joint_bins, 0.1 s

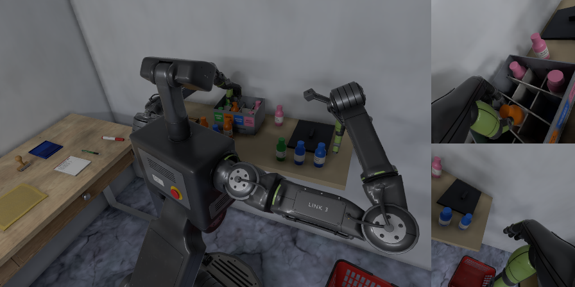R joints 130 85 -90 126 -88 92 -139, 364 -340 263, 1 0 -100, 100 0 1, 96, tips 15 -12 123, 21 106 124, 4 106 125, -13 107 122, -28 104 102. L joints 64 48 -45 97 60 -81 23, 566 254 116, 1 -1 -100, -97 23 -1, 11, tips 16 -27 124, 16 -62 125, 7 -45 63, -10 -43 56, -22 -42 51. Torso joints 406. Base. Camera -358 -537 797, 55 58 -60, 66 -74 -10

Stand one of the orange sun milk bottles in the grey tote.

128 128 128 128 128 128 128 255 128 128 128 128 128 128 128 128 128 128 128 128 128 128 128 127 128 128 128 127 129 128 0 128 131 129 127 124 130 128 128 128 128 128 128 128 128 128 128 128 128 128
